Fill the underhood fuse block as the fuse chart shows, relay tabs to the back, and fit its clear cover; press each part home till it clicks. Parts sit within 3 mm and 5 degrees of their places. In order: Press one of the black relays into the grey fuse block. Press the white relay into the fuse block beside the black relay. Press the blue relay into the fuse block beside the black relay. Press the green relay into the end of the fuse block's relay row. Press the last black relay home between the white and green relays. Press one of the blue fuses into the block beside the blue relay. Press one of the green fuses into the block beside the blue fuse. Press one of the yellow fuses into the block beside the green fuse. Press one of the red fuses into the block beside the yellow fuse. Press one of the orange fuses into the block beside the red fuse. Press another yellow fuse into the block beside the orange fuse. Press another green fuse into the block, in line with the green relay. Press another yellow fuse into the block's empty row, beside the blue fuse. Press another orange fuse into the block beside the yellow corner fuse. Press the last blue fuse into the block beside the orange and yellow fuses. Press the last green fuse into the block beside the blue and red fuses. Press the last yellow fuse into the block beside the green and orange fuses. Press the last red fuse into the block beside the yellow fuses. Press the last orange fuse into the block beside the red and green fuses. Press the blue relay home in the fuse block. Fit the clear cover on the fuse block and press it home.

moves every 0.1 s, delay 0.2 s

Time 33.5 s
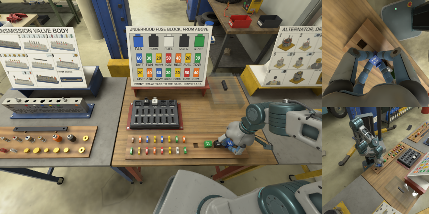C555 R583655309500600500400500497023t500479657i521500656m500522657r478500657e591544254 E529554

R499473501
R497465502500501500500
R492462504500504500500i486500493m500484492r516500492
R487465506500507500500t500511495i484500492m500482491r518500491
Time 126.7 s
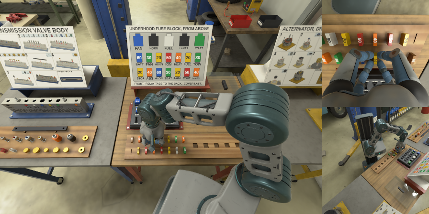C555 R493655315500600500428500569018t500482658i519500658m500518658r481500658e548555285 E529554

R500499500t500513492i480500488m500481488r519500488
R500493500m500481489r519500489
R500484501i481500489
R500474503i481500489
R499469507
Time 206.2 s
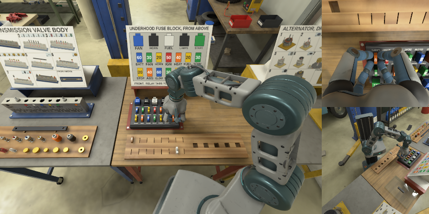C555 R517647341501600501429500571026t500477656i522500656m500522656r478500656e560554291 E529554

R512467501i503500501m500503501
R519471503
R528477504
R535483506r499500500
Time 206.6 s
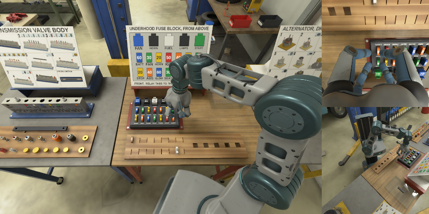C555 R521634342501600501429500571039t500471657i529500657m500529657r472500657e564551288 E529554

R544489508
R549493511
R552496513
R552499515500500500500
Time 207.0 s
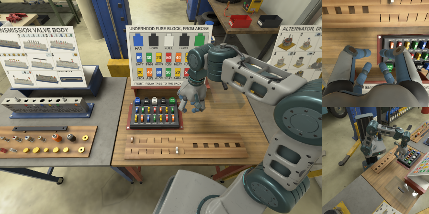C555 R537627345501600501429500571040t500471657i529500657m500529657r471500657e572549284 E529554

R552500517
R551501519
R550500522500500500500
R548500526e514511517
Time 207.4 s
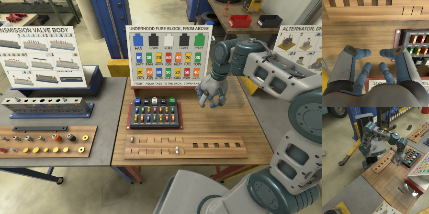C555 R559627351500600500429500571040t500471657i529500657m500529657r471500657e579549283 E529554

R546500529
R544501532
R540501537
R536501541
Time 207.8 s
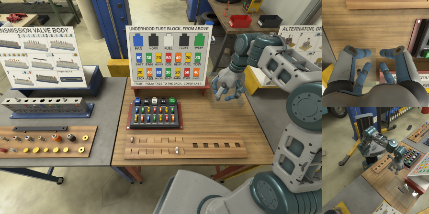C555 R579627363500600500429500571040t500471657i529500657m500529657r471500657e585553290 E529554

R530500545
R523500549
R515501549
R508502544
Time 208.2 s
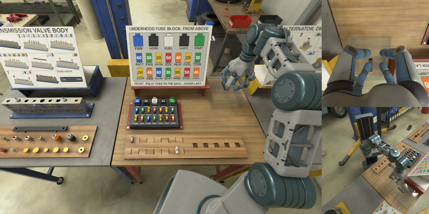C555 R593627380500600500429500571040t500471657i529500657m500529657r471500657e588561306 E529554

R502503532501499500500
R499505521
R499505510
R500504504
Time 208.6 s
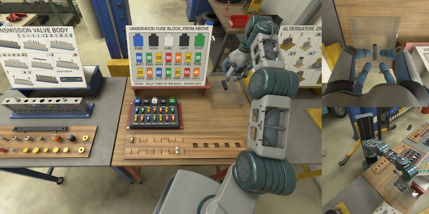C555 R597628396500600500428500570040t500471657i529500657m500529657r471500657e586574325 E529554

hold
hold
hold
hold
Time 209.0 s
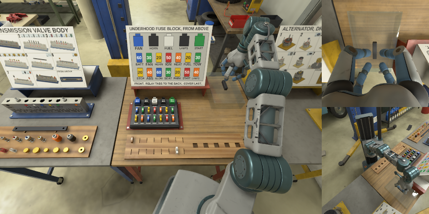C555 R597629398500600500429500570040t500471657i529500657m500529657r471500657e585576328 E529554

R500500493t500504500i495500500m500495500r505500500
R500500484
R501499469t500504500i495500500m500495500r505500500
R501498459t500504500i495500500m500495500r505500500
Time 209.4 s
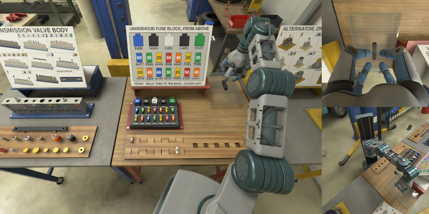C555 R597629396500600500428500570035t500473657i527500657m500527658r473500657e586575326 E529554

R499498455t500504500i495500500m500495500r505500500
R495499457t500504500i495500500m500495500r505500500
R491500461t500504500i495500500m500495500r505500500
R488500464t500504500i495500500m500495500r505500500
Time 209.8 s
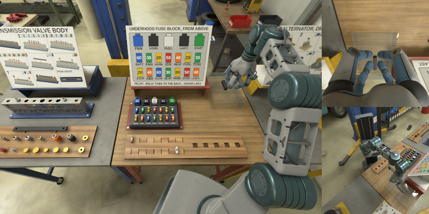C555 R597629380500600501429500570024t500478657i521500657m500521658r479500657e590565310 E529554

R483500469t500504500i495500500m500495500r505500500
R479499473t500504500i495500500m500495500r505500500
R474499478t500504500i495500500m500495500r505500500
R470500482t500504500i495500500m500495500r505500500
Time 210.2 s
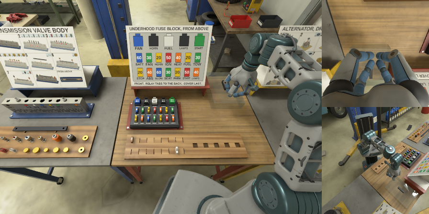C555 R591629365500600501429499570014t500483657i515500658m500515658r485500658e590556294 E529554

R466500487t500504500i495500500m500495500r505500500
R463500491t500505500i494500499m500494499r506500499
R458500496t500505500i494500499m500494499r506500499
R453500500t500506500
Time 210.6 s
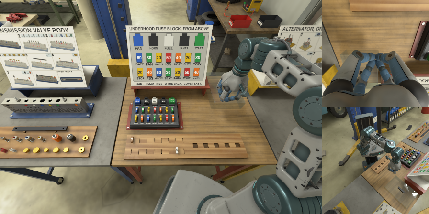C555 R578629358500600501429499570006t500487658i511500659m500512659r489500658e587552287 E529554

R449500502t500503499i495500498m500495498r505500498
R447500503t500506496i490500495m500490495r510500495
R446500503t500507496m500489495
R446500504
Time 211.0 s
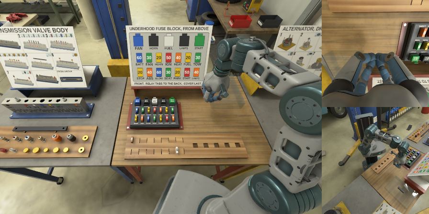C555 R558629358500600500429500570004t500488659i511500660m500511660r489500659e580552289 E529554

R446500504
R446500504
R446500503t500506497m500490495
R446500503500500500500t500505497
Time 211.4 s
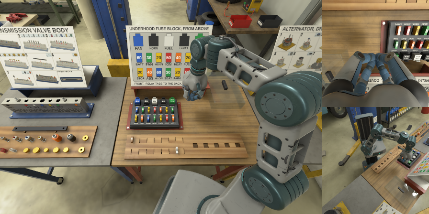C555 R535629359500600500429500570003t500489658i510500659m500511660r490500659e569553295 E529554

R446500504m500491495
R446500504
R446500504i491500496r509500496
R447500503r508500496
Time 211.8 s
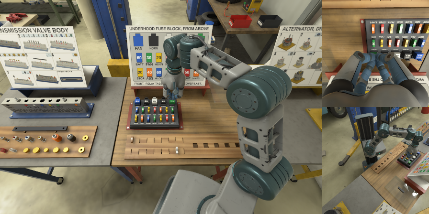C555 R512629360500600500429500570003t500489658i510500659m500511659r490500659e556556302 E529554

R447501504i492500496e463516515
R447502504
R449505505
R453508505t500505498m500492496
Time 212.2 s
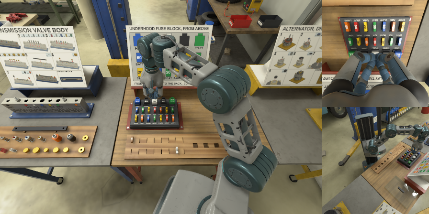C555 R489629362501600500429501570003t500489658i510500659m500511659r490500659e540561308 E529554

R462513506
R473517507
R485519507i493500495
R494518506t500504497r507500495
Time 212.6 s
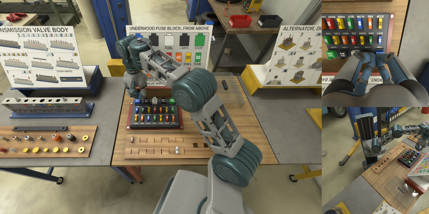C555 R471633364501600500429501570003t500489658i510500659m500511659r490500659e524568314 E529554

R499515503i493500496r507500496
R500513501r507500496
R500512500
R501512500m500493495
